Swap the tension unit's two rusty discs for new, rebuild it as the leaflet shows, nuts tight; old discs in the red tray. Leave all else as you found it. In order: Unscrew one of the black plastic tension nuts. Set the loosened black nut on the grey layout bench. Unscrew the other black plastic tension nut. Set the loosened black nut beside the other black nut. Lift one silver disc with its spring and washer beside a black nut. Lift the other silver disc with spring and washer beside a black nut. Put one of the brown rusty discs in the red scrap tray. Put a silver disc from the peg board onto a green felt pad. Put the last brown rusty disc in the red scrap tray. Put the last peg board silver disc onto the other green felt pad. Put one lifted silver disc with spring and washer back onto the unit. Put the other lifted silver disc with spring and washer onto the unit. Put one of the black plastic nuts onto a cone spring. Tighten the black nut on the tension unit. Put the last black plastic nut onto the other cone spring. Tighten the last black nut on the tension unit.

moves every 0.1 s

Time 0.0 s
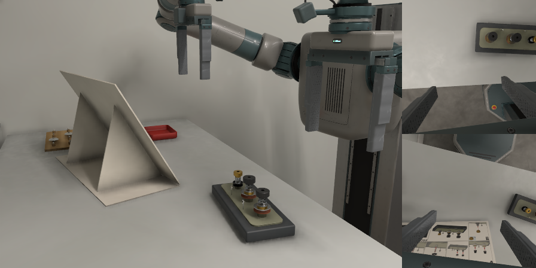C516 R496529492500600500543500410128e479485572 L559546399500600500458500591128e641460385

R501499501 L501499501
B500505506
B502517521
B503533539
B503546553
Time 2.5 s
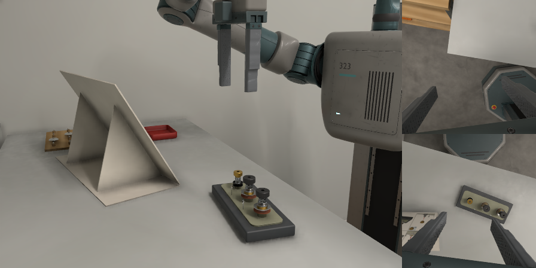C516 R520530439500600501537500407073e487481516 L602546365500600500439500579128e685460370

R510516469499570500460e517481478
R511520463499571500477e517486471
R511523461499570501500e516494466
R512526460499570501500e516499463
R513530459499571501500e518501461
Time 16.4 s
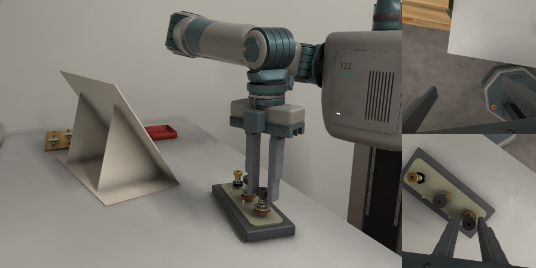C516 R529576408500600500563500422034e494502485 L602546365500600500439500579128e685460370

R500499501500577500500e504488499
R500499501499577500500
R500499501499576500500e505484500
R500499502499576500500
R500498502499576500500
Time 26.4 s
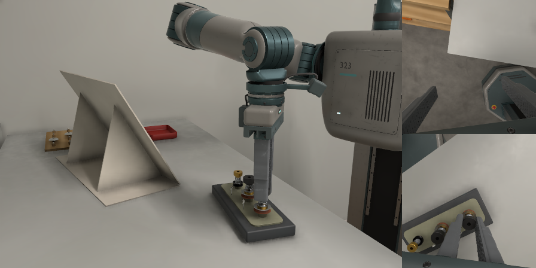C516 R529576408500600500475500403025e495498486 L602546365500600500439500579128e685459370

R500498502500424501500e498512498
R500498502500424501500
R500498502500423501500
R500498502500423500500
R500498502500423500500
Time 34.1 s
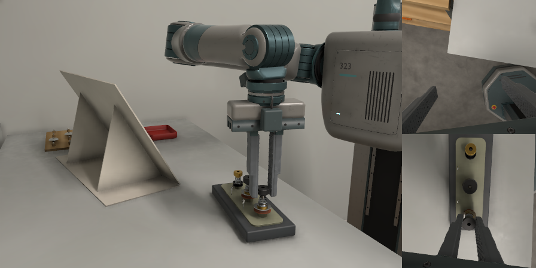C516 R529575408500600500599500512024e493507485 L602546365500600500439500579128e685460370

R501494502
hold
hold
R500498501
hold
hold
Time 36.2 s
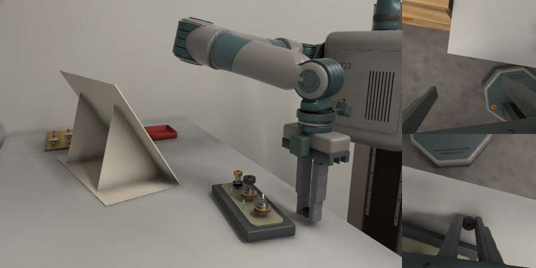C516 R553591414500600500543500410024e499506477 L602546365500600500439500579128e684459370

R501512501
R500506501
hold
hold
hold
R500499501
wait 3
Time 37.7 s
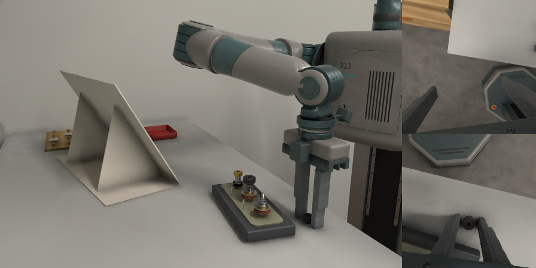C516 R553593414500600500543500410036e499508477 L602546365500600500439500579128e685459370

R500491502
R500485502
R500481502500508500500
R499477502500527500500
R496473503500547500500
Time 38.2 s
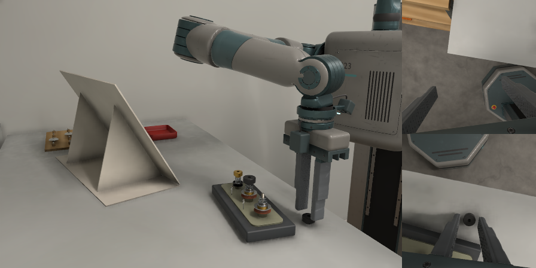C516 R553587414500600500535500406036e499504477 L602546365500600500439500579128e685459370

R491468505500560500500e500473510
R484465507499565500500e498468516
R477465510499567500500e495467522
R471468512500567500500e493469526
R467473514500567499500e492472528
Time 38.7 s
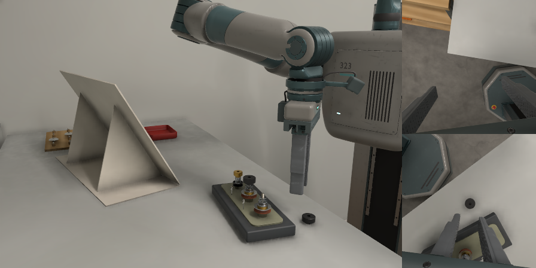C516 R546575416500600500451500413036e498492484 L602546365500600500439500579128e684459370

R463477514500567500500
R461482515500567500500
R461488515500567500500
R463495516500567500500
R467501514500567500500e496486521
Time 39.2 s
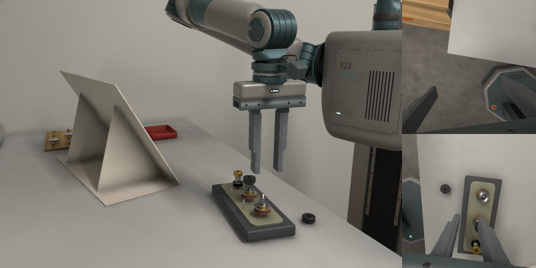C516 R531568422500600500401500488036e494483496 L602546365500600500439500579128e685459370

R476506511500567500500
R485507507500560501500
R493506504500540501500
R498503502500521501500
hold
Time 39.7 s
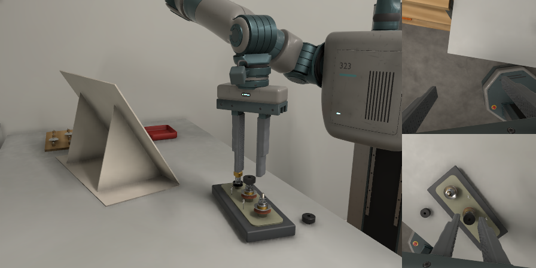C516 R525570424500600500417500556036e494479500 L602546365500600500439500579128e685460370

hold
hold
R500507501
R500514501
R500517501
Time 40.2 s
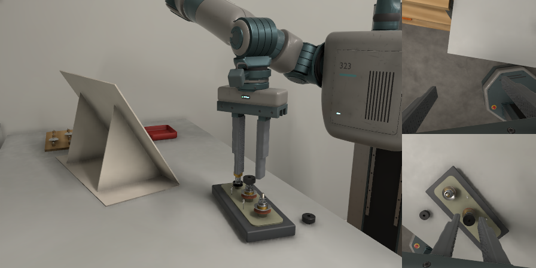C516 R524572424500600500418500557036e494480499 L602546365500600500439500579128e685460370

R500514501
R500508501
hold
hold
R500499502499500500464
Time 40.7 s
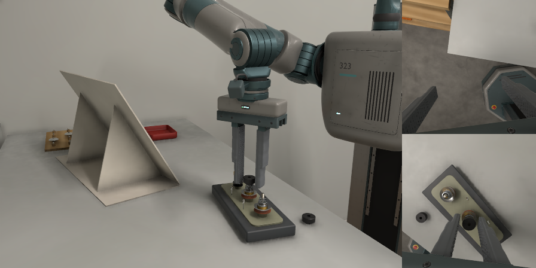C516 R524576424500600500418500557036e494482498 L602546365500600500439500579128e685460370

hold
R500499501
R500499501500500500500
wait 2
R500499501500475500500
R500499501500451500500
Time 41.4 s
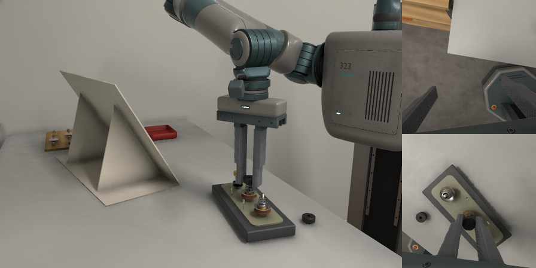C516 R524576424500600500416500554024e493482499 L602546365500600500439500579128e685460370

R500499501500430500500e491520500
R500499501500424500500
R500499501500422500500
R500499501500421500500
R500499501500421500500e493519499
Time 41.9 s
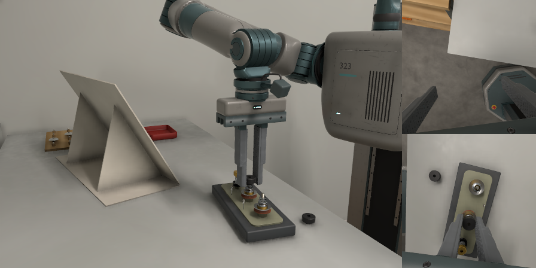C516 R525576424500600500410500457024e489490500 L602546365500600500439500579128e685460370

R500499501500421500500
R500499501500421500500
R499499501500421500500
R499499501500422500500e496517498
R499499501500423500500
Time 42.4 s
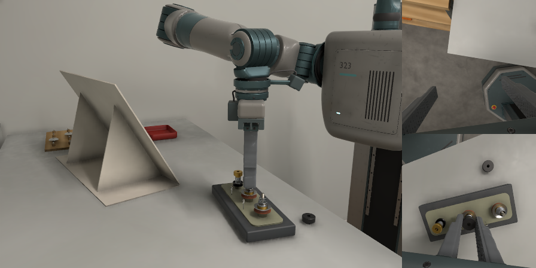C516 R525576424500600500497500400024e487497500 L602546365500600500439500579128e685459369

R499499500500424500500
R499499500500424501500e498513497
R499499500500424501500
R499499500500425501500
R499499500500425501500
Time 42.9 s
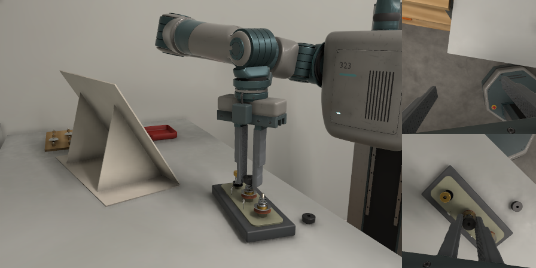C516 R525576424500600500586500448024e485503500 L602546365500600500439500579128e685459370

R500499500500425500500e499511497
R500499500500439500500
R500499500500461500500
hold
hold
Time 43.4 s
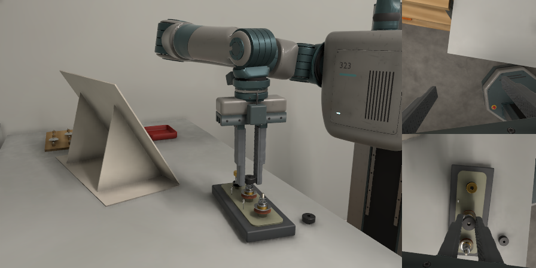C516 R524576424500600500598500520024e485506499 L602546365500600500439500579128e685459369

hold
hold
R500499501500500500500
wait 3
R500499501500500500500
hold
hold
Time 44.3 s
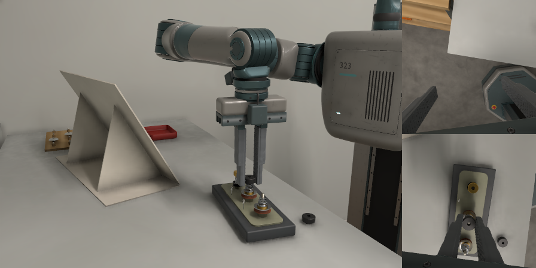C516 R524576424500600501598500522024e485506499 L602546365500600500439500579128e685459369

hold
R500499500499520500514
R500499500499539500510
R500499500499557500500
R501499501499567500500e502491500
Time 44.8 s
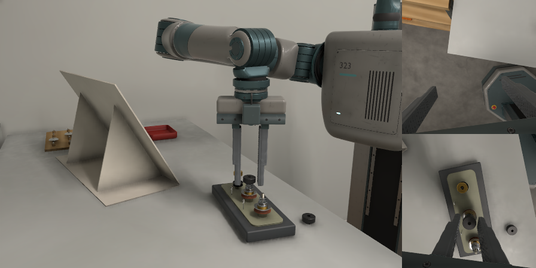C516 R524576424500600500598500481034e485505499 L602546365500600500439500579128e685459369

R501499501500572500500
R500499501500575500500
R500499501500576500500e504486499
R500499501500576500500
R500499501500576500500
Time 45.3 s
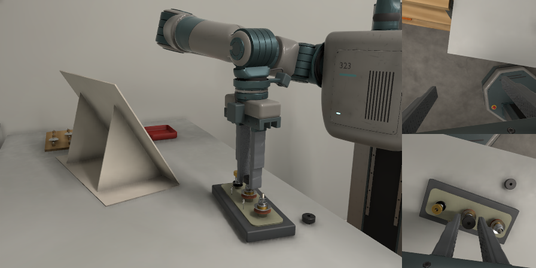C516 R524576424500600500534500406034e486500499 L602546365500600500439500579128e685459370

R501499501499576500500
R500499502499577500500e504486500
R500499502499577500500
R500499502500577500500
R501499501500576500500e506484499
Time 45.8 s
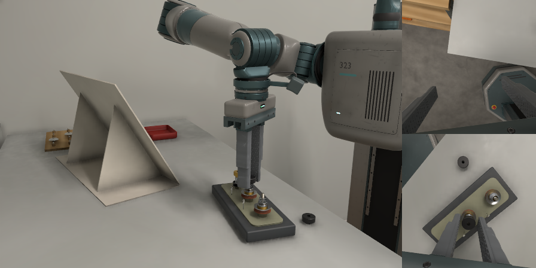C516 R524576424500600500434500425034e488494500 L602546365500600500439500579128e685459370

R500499501500576500500
R500499501499576500500
R500499501499576500500e508481499
R500499501499576500500
R500499501500576500500
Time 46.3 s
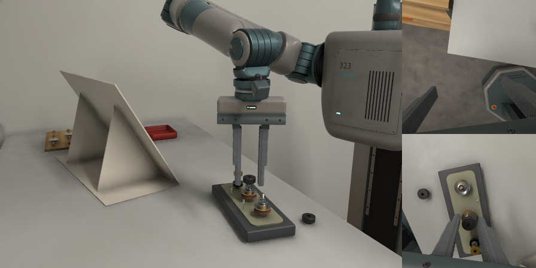C516 R524576424500600500402500520034e491486499 L602546365500600500439500579128e685459370

R500499502500577500500
R500499502500577500500e512479496
R500498501499576500500
R501499501500576500500
R500499501500576500500
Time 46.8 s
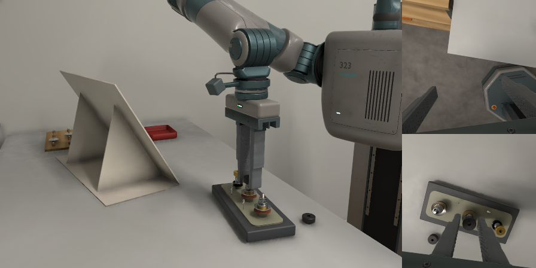C516 R525576424500600500470500595034e496478498 L602546365500600500439500579128e685459370

R500499502500577500500
R500499501500577500500e520475493
R500498502500564500500
R500499501500541500500
R500499501500506500466
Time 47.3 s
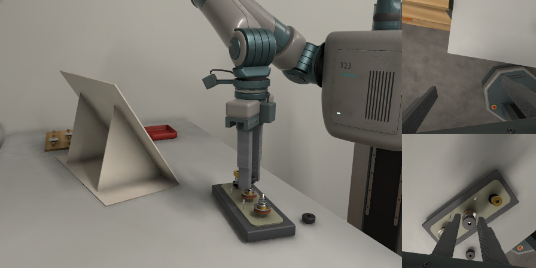C516 R525576424500600500553500585029e502469496 L602546365500600500439500579128e685459370

R500499501500471500500
R499499501500444500500
R499499501500430500500
R499499501499424500500
R499499501499423500500e483526503
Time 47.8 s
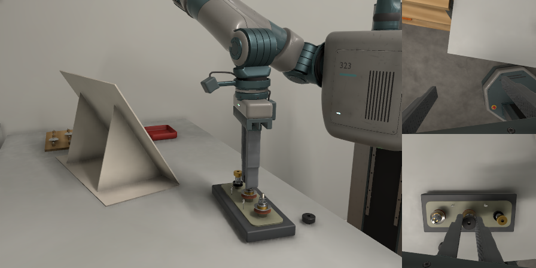C516 R525576424500600500479500598025e497475498 L602546365500600500439500579128e684459370

R499499500499423500500
R499499500500423500500
R499499500500423500500
R499499500500422500500e489523502
R500499500499422500500
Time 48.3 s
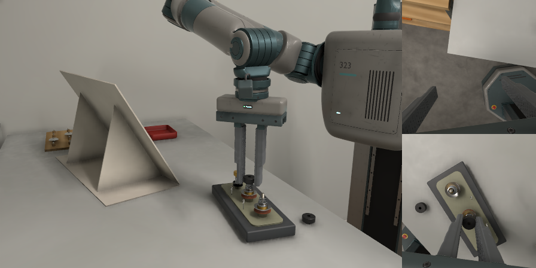C516 R525576424500600500405500530025e492484499 L602546365500600500439500579128e684459369

R500499500499422500500
R500499500500423500500
R500499500500423500500e492520500
R500499500500423500500
R500499500500422500500
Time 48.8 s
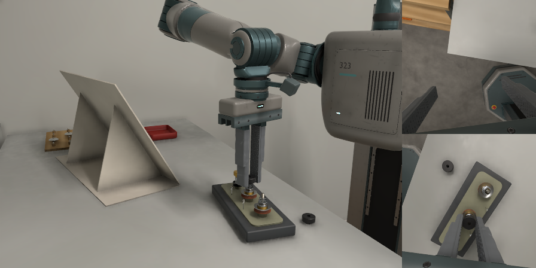C516 R524576424499600500427500432025e489492500 L602546365500600500439500579128e685459370

R500499500500422500500e495517499
R500499500500422500500
R501499500500423500500
R501499500500423500500
R501499500501422500500e497514498
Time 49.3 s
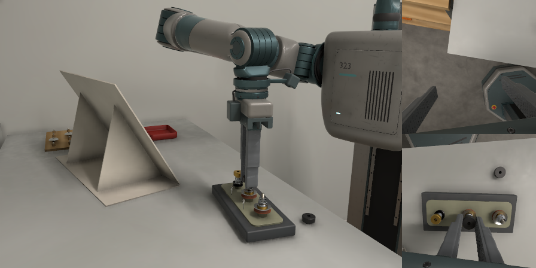C516 R524576424500600499524499403025e486499500 L602546365500600500439500579128e685460369

R501499501501422500500
R501499501501422500500
R500499501501423500500
R500499501500423500500e498513498
R500499501500423500500
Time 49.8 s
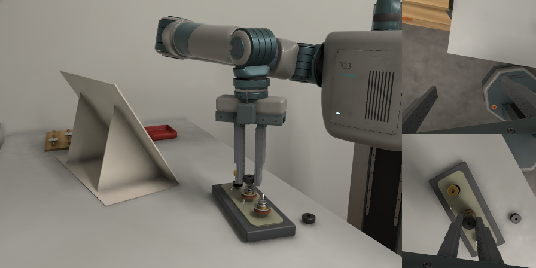C516 R524576424500600500597500474025e485504500 L602546365500600500439500579128e685460370

R500499501500436500500
R500499501500458500500
hold
hold
hold
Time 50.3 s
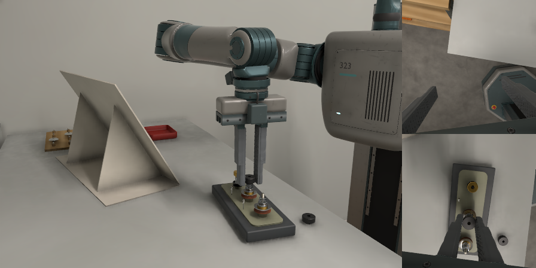C516 R525576424500600500598500521025e485506499 L602546365500600500439500579128e685459370

hold
R500499501500524500515
R500499501500547500509e502492499
R500499501500567500500
R500499501500574500500
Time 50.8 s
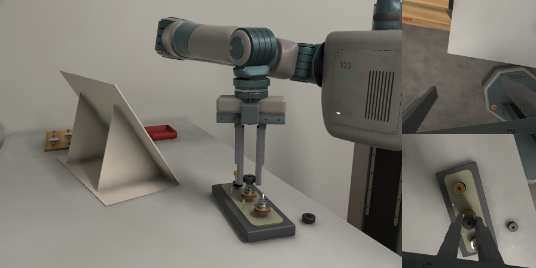C516 R524576424500600500596500473025e485505499 L602546365500600500439500579128e685459370

R500499501500576500500
R500499501500576500500e503488500
R500499502500576500500
R500499502500576500500
R500499502500576500500e504486500
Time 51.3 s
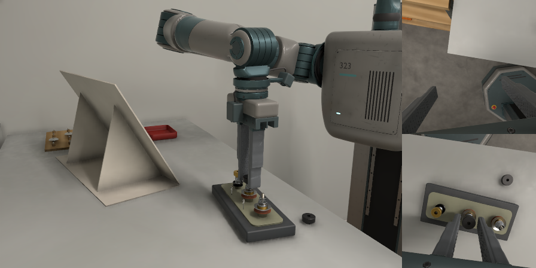C516 R524576424500600500524500403034e486500500 L602546365500600500439500579128e685460370

R501499501500577500500
R500499501499577500500
R500499501499577500500
R500499502499576500500e505485499
R500499501500576500500
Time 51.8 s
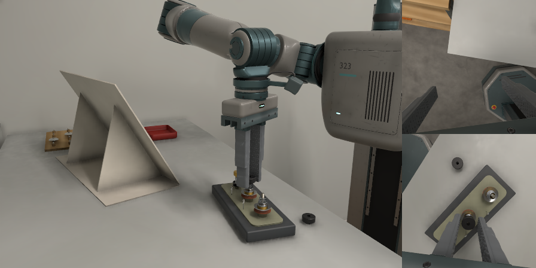C516 R524576424500600500427500432034e488494500 L602546365500600500439500579128e685460370

R501499501500576500500
R501499501500576500500e508482498
R500499502499576500500
R500499501499576500500
R500499501499577500500
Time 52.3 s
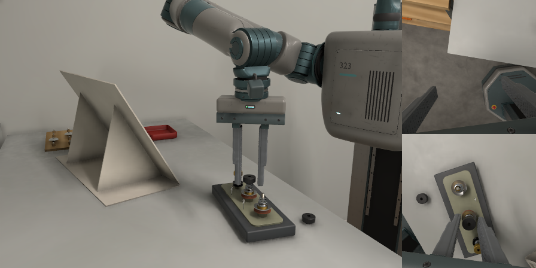C516 R524576424500600500405500531034e491486499 L602546365500600500439500579128e685459370

R500499501500577500500e511479497
R500499501500577500500
R500498501500576500500
R501499502500576500500
R500499502500576500500e516477495
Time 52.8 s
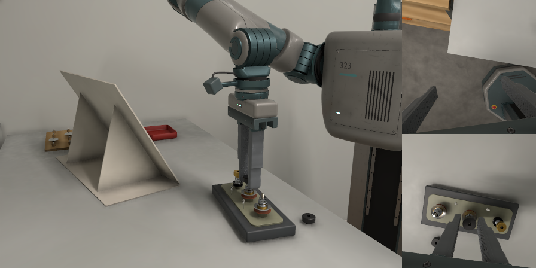C516 R525576424500600500480500598034e496478498 L602546365500600500439500579128e685459370

R500499502500576500500
R500499501500572500500
R500499501500553500500
R500499501500526500466
R500499501500488500500
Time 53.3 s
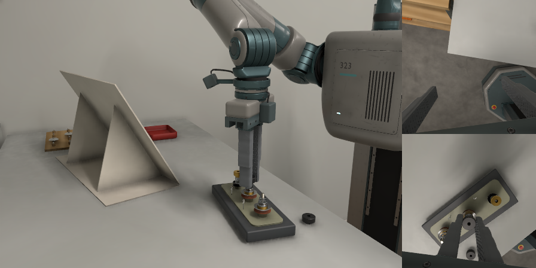C516 R525576424500600500553500585024e502469497 L602546365500600500439500579128e685459370

R500499501499457500500
R500499501499436500500
R500499501499427500500
R500499501500424500500e484525503
R500498500500424500500
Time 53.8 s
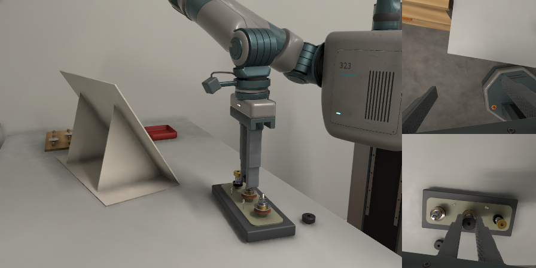C516 R525576424500600500469500595024e496477498 L602546365500600500439500579128e685459370

R500498500500424500500
R500498500500424500500
R500498500500423500500e488522502
R500498500500423500500
R500498500500423499500
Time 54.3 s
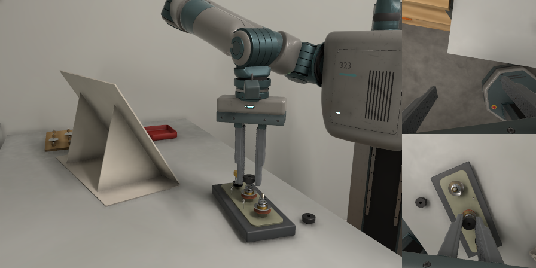C516 R525576424500600500402500519024e491486499 L602546365500600500439500579128e685459370

R500498500500424499500e492520501
R500498500500424499500
R500498500500424500500
R500498500500424500500e493518501
R500498500500424500500
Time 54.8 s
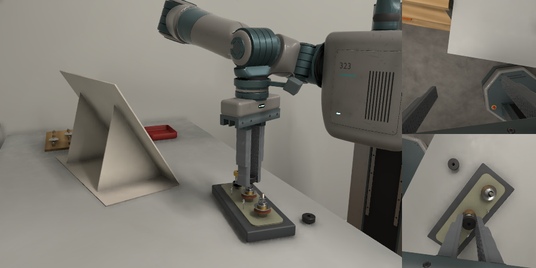C516 R525576424500600500435500424024e488493499 L602546365500600500439500579128e685460370

R500498500500424500500
R500498500500423500500e496516498
R500498500500423500500
R500498500500423500500
R500498500500424500500e497513499
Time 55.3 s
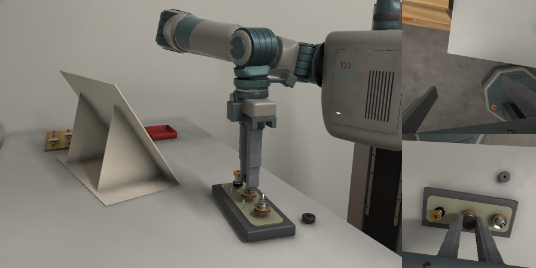C516 R525576424500600500535500406024e486500500 L602546365500600500439500579128e685459369

R500498500500424500500
R500498500500424500500
R500498500500424500500
R500498500500423500500e499512497
R500498500500427500500
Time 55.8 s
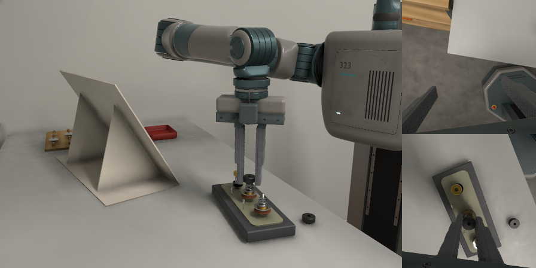C516 R525576424500600500599500485024e485505500 L602546365500600500439500579128e685459369

R500498500500447500500
R500498500500470500500
hold
hold
hold
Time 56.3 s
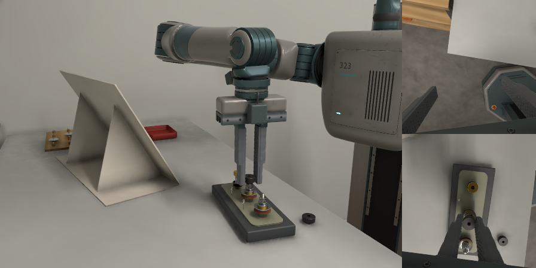C516 R525576424500600500598500521024e485507499 L602546365500600500439500579128e685459370

hold
R500499501
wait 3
R500499501500523500515
R500499500500546500510
R500499501500565500500
R501499501500573500500e502489500
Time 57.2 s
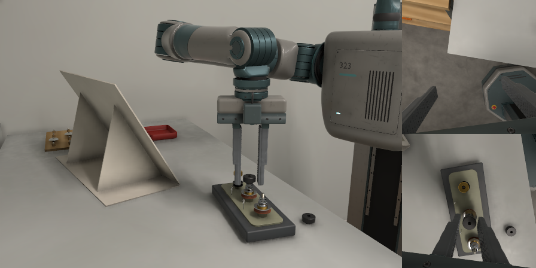C516 R524576424500600500599500484034e485506499 L602546365500600500439500579128e685459370

R501498501500575500500
R501499501499576500500
R500499501499576500500
R500499502499576500500e503488501
R500499502500576499500
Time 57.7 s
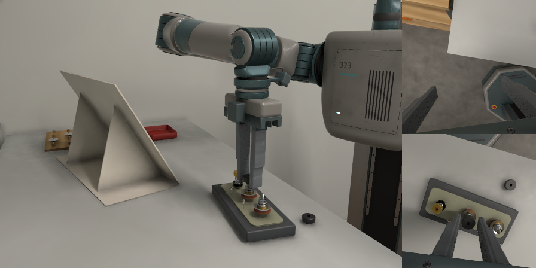C516 R524576424500600500536500407034e486501499 L602546365500600500439500579128e685459369

R500499502500576499500
R500499501500577500500e504487499
R500499501500577500500
R500499501500577500500e506483498
R501499501499576500500
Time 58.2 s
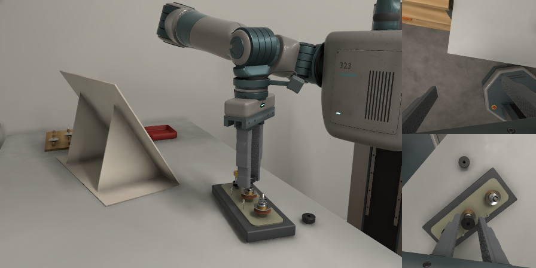C516 R524576424500600500436500423034e488495499 L602546365500600500439500579128e685459370

R500499502499576500500
R500499501499576500500
R500499501500576500500e508482498
R501499501500576500500
R501499501500576500500
